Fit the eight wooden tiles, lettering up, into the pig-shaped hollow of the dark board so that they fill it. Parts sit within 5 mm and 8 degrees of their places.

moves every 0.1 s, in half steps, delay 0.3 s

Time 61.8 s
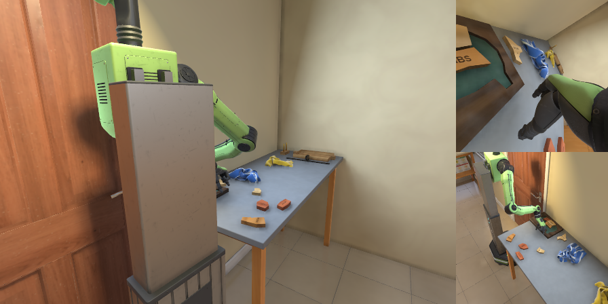C513 R495619545540591486540496591046t515506626i515590628m506544573r490541564e517543486

Ri500505498 B500500498
Rt500497499i500504498 B499500489
Ri500504498 B498500474
R503500497i500504498 B497500457
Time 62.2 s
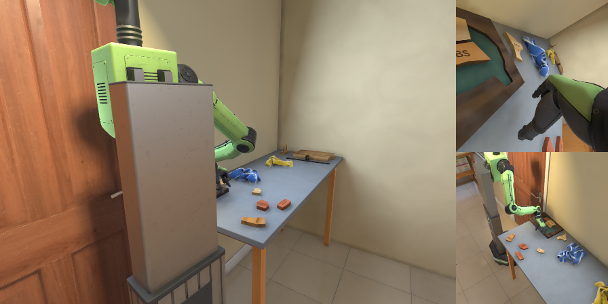C513 R495619545540590485540497591056t515498625i515593627m506543574r490540566e517543486

B496500443
B495500434
R501498498502502501500 B495500431
R501498498 B496500434
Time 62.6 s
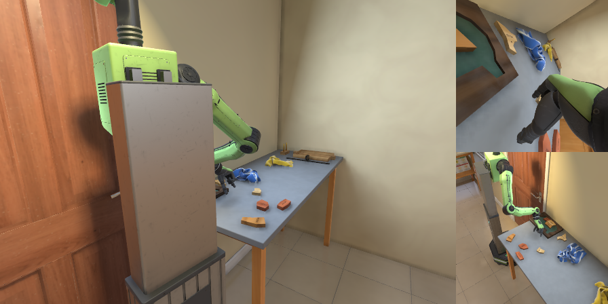C513 R507619539539590482548497588057t515496624i515593627m506543575r490540566e526543476

B497500442
B498500454
B499500470
R497500503 B500500487
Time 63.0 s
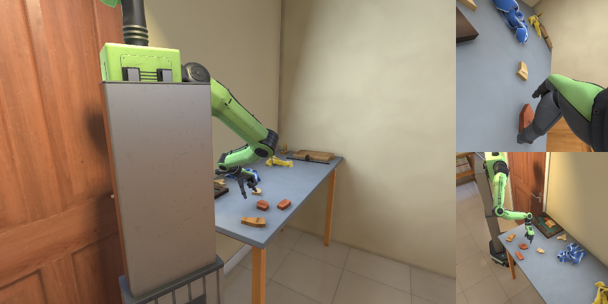C513 R530619524535591476563496577057t515496624i515593627m506543575r490540566e535543462

hold
R497498503498498499500
hold
R500500500500500500500
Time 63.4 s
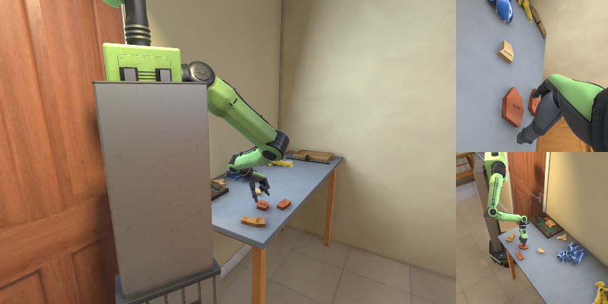C513 R541619515532591473570496571057t515496624i515593627m506543575r490540566e540543452

hold
hold
hold
R504524512502502505500
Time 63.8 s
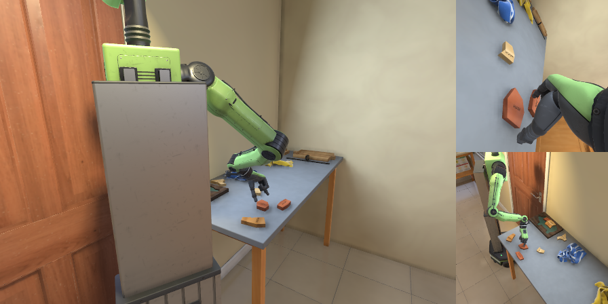C513 R540619516533590472570497572057t515496624i515593627m506543575r490540566e540543453

R507546522505502510500
R507552517506502513500
R504542506505500510500
R502526501504500508500
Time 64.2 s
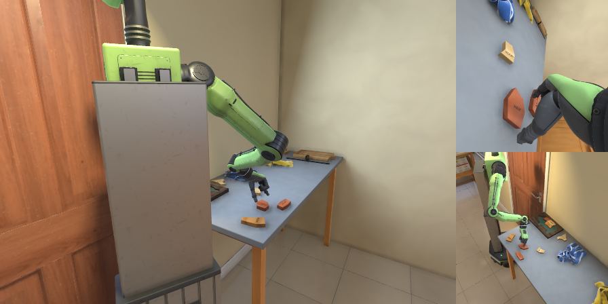C513 R541622517530591473571497571057t515496624i515593627m506543575r490540566e538545453

R501512498
R500504500
hold
hold
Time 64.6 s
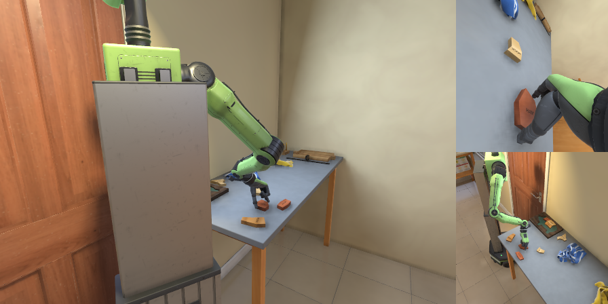C513 R541630519524594476571500570057t515496624i515593627m506543575r490540566e536547452

hold
Rt500509500i500501498
Rt500513500i500497498
Rt500512500
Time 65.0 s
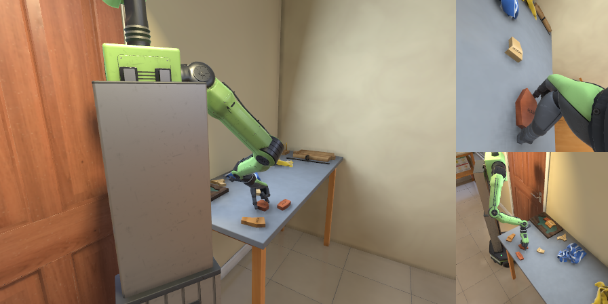C513 R541630519524594476571500570057t515496624i515593627m506543575r490540566e535548453

Rt500505500i500492499
Rt499500500i500495500
Rt500504500m500500499
Rt500514499i500490500m500500497r500500498
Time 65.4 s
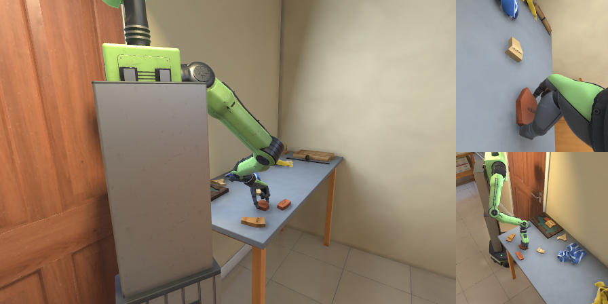C513 R541630519524594476571500570044t515508624i516590625m506543575r490540566e536548453

Rt502523498i501483500r500500497
R498490499499500497500i501481499m500500497
R498472499498500493500t501522498i501478499m500500497r500500497
R497458503497492490500m500500497r500500497
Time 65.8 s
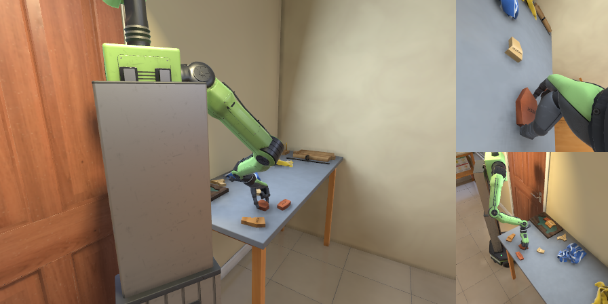C513 R541630519524594476571500570042t515509624i515588625m506544572r490540564e536547453

R494450511496478492500m500500497
R490456518498462495500m500500497r500500497
R487468521499448502500
R483478526501438504500m500500497r500501497
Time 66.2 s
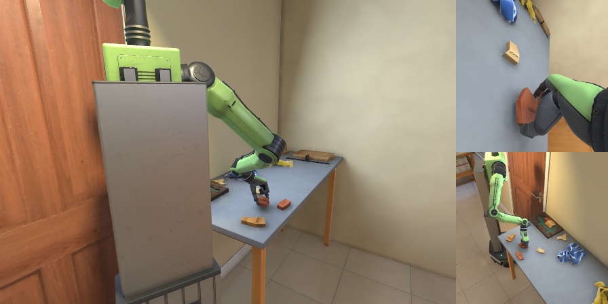C513 R541624520529592475568498573041t515510624i515588625m506544569r490540561e537545453

R479478531500432506500
R474478531498430506500m500500497r500501498
R474480531496432505500
R478488526496440505500
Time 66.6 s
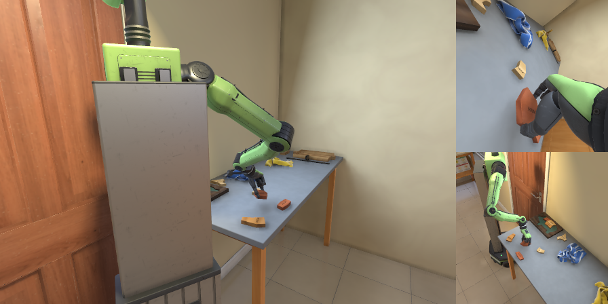C513 R539617525536593488535499594041t515510624i515588625m506544565r490541558e546535454

R485496520496452505500m500501499r500502499
R492502512498464506500
R497504509498474506500
R499504504499484504500
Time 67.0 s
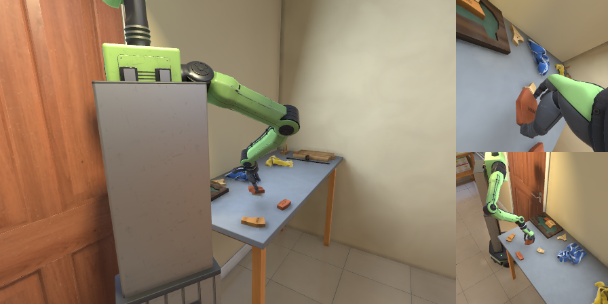C513 R534614532535594502490501599041t515510624i515588625m506544563r490542556e552521459

hold
hold
hold
B501500504
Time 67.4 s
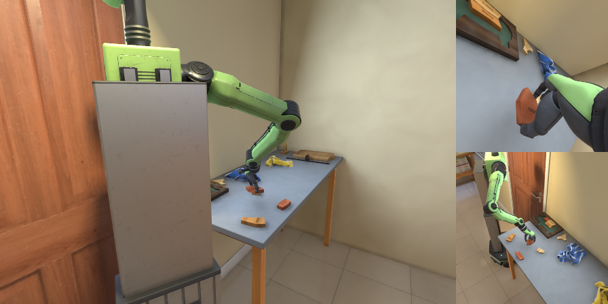C513 R533615533531595507473502596042t515510624i515588625m506545563r490544555e553518461

B506500516
B512500532
R494500504500500500500 B519501548
B523501560
R494500506 B526501567
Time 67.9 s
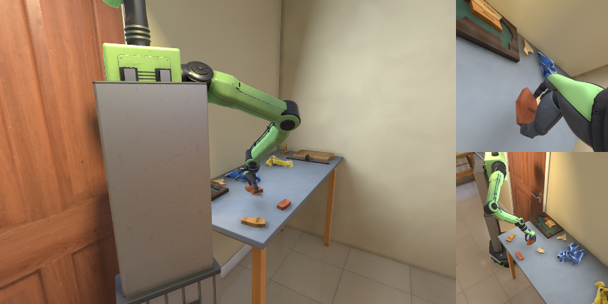C513 R531615535531595508472502596042t515510624i515588625m506545563r490544555e552518464

B527502569
B527502569
B524501561
B519501549
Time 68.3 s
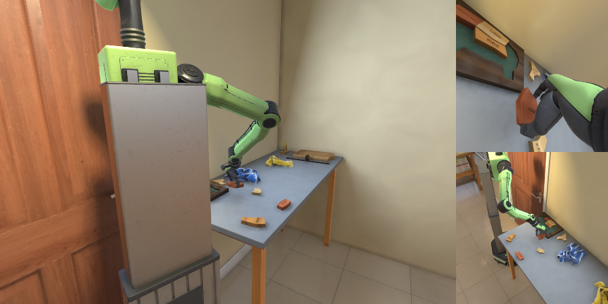C513 R499615559529595513454502589042t515510624i515588625m506545563r490544555e531518496

B514501536
R503498497 B508500521
hold
R505498498
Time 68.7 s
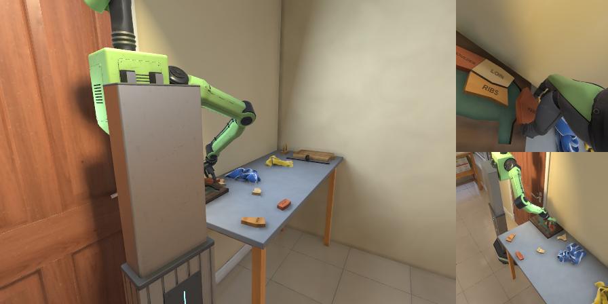C513 R469615574527595518440502580042t515510624i515588625m506545563r490544555e513518515

hold
R500500500
hold
hold
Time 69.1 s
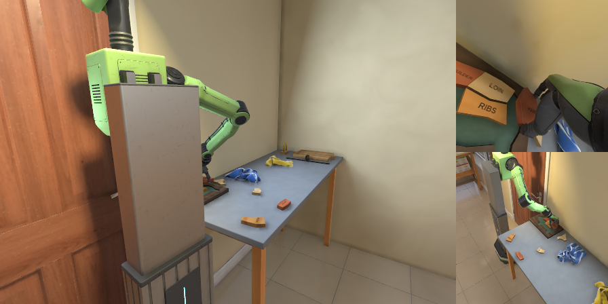C513 R466615575526595518438502579042t515510624i515588625m506545563r490544555e512517516

hold
hold
R498516499502500501500
R496532499504498501500
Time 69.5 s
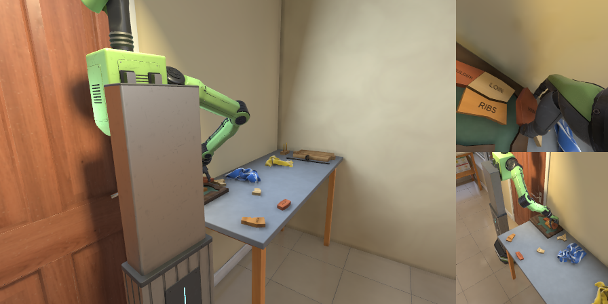C513 R465615575526595518438502579042t515510624i515588625m506545563r490544555e512518516

R496530499
R496516499
R498506499
R500504500
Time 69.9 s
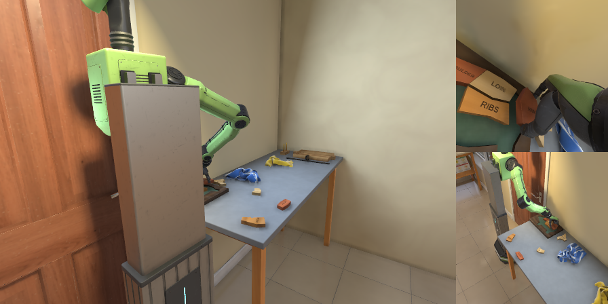C513 R465619575526595520438500578042t515510624i515588625m506545563r490544555e511525511

hold
hold
hold
R499506502
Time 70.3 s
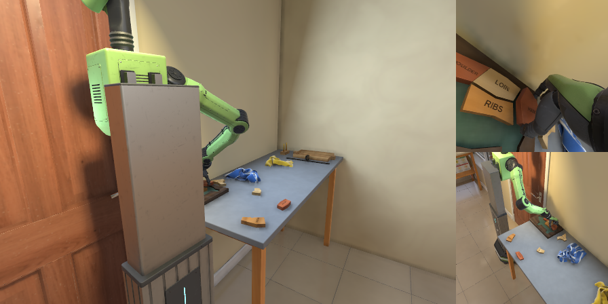C513 R465621575525595520438500578042t515510624i515588625m506545563r490544555e511527510

R501512503502502501500
R500512500
R497508497
R495504496
R495504496
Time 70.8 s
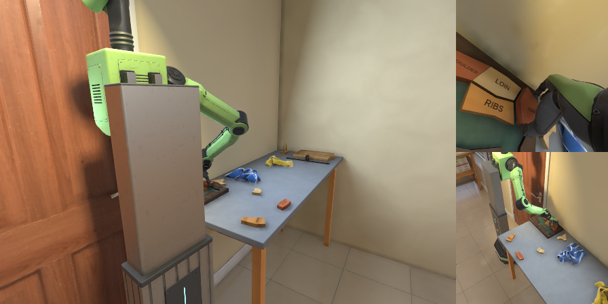C513 R465622575525595521438499579042t515510624i515588625m506545563r490544555e510530508

R496506499
R498508499
R500508500
R500506500
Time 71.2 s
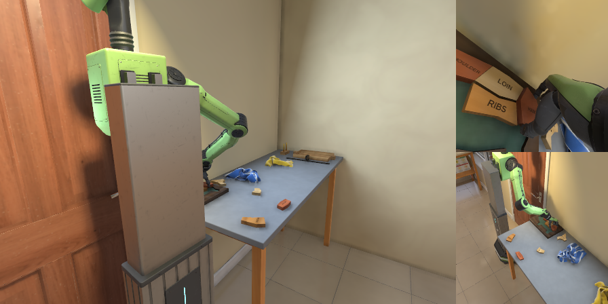C513 R464623574525595521438499579042t515510624i515588625m506545563r490544555e510531507

R497504501
R497504501
hold
R499500502500498500500
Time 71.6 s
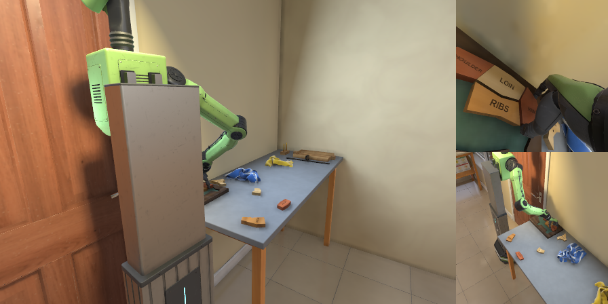C513 R464625574525594521438499579042t515510624i515588625m506545563r490544555e509533506

hold
hold
Rt500517498i501484499
R498498499t500506500i500495500
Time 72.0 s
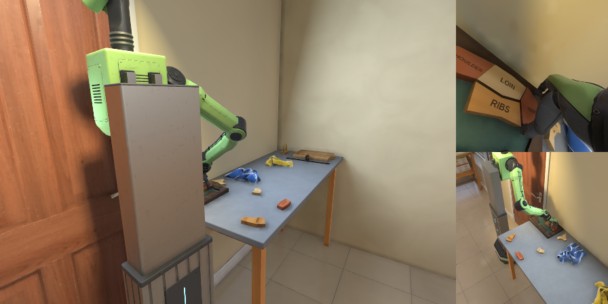C513 R464626575525594521438499578042t515509624i515587626m506545563r490544555e509534506

R500496500t500499500i500501500
R500494500t500498500i500502500
R501490503t500497500i500503500
R501484503t500496500i500504500
R500478500t500494500m500499505r500498504
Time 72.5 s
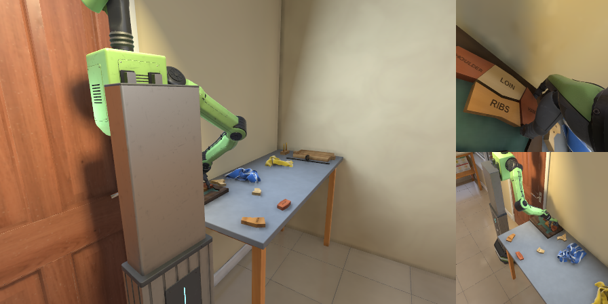C513 R464625575525594521438499578045t514508624i515589625m506545563r490544555e509533506

R499472497497500501500m500498507r500497506
R499474497m500499509r500498507
R498480499m500500506r500499506
Rm500501504
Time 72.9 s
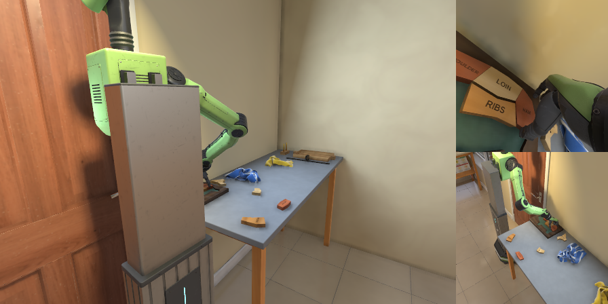C513 R464622575525595521438499578051t514502624i515593625m506544565r490542558e511528510

R501496498r500500503
hold
R501498498500500500500m500500501r500500501
Rt501499500
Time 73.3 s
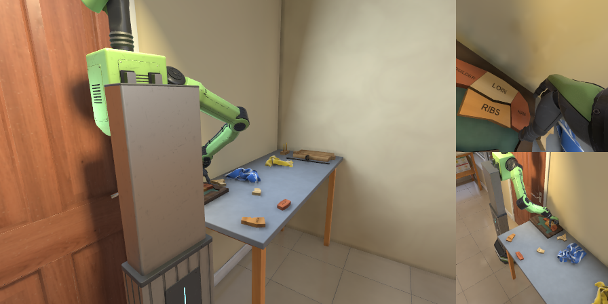C513 R464618575525595520438500578053t514501624i515593625m506543573r490540565e511524512

hold
R500498500500504500500t500495500i500504500
R507492504498516506500t500488498i501512498
R514484507495530513500t500489498
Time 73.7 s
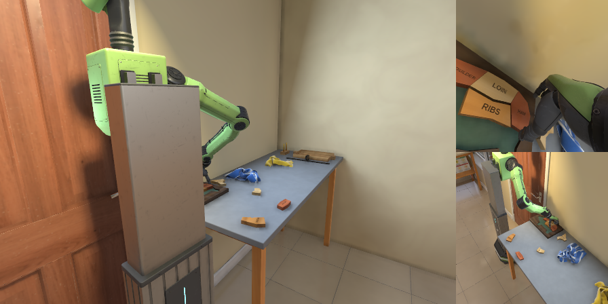C513 R464618575525595520438500578053t515501624i515593625m506544574r490541566e511523512

R530482512494544517500t500492499
R542482514495554520500
R551486517499560521500
R557488518501564522500
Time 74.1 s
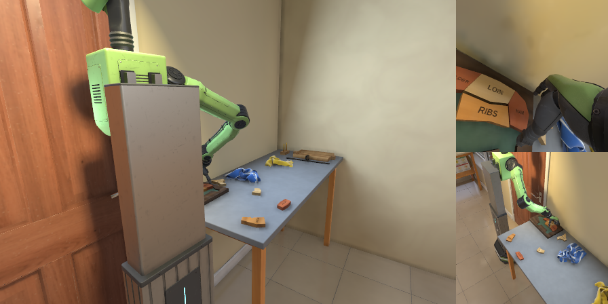C513 R465617575523596516447499585068t515491623i515603624m506544574r490541566e512521514

R564494516504566525500
R569498513505568527500
R572506506509570530500
R571512497507568534500
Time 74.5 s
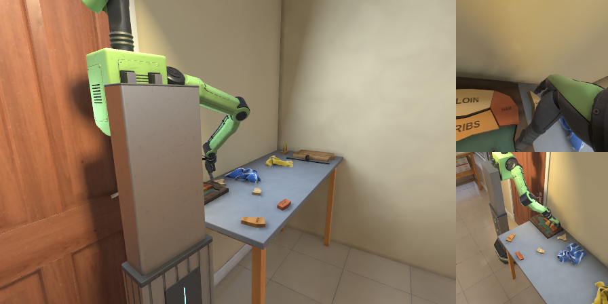C513 R475614579512599507486495599072t515487623i516605624m506544574r490541566e511512520

R560518487507560534500
R546518482504550531500
R532518481504538525500
R522514484502528518500
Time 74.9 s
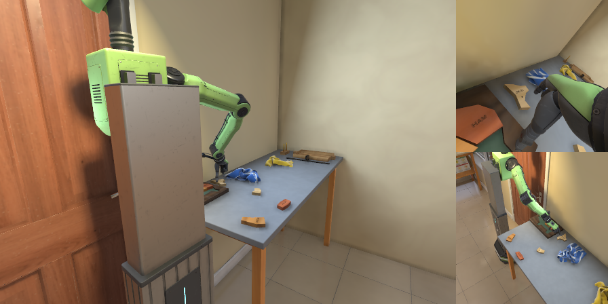C513 R490615580491599510540494591072t515487623i516605623m506544574r490541566e513510519

R510508491501514511500
hold
R501500498
hold
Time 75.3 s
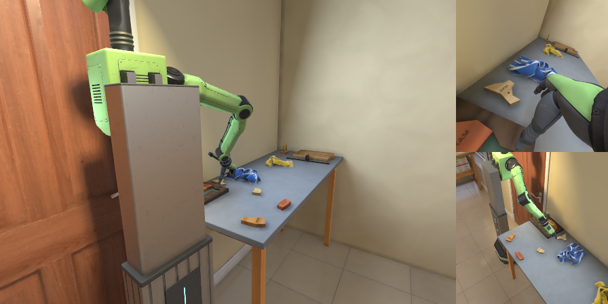C513 R496619577478596517563501578072t515487623i516605623m506544574r490541566e515512515

R500500500
hold
B497500499
B489500495
B477500490
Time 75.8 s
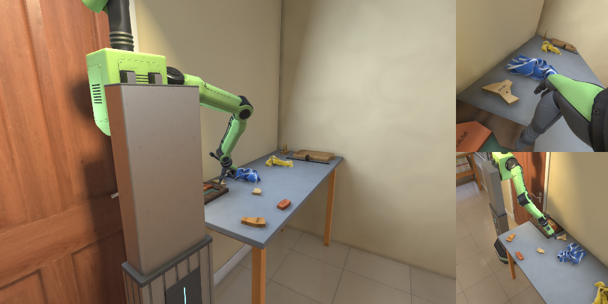C513 R496619577478596516563501578072t515487623i516605623m506544574r490541566e515512515

B464501484
B453501479
R509498492 B444501476
B437502475
